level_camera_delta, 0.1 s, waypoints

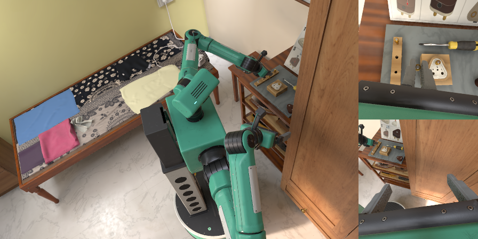R 135 842 537, 57 62 54, 77 -17 -61, 110. L 272 1264 1213, 63 74 25, 36 0 -93, 11. Base. Camera 1391, -18 78 59, 97 23 0

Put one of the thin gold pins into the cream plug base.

R500500500500501499500 L517506473501500499489 B500500500
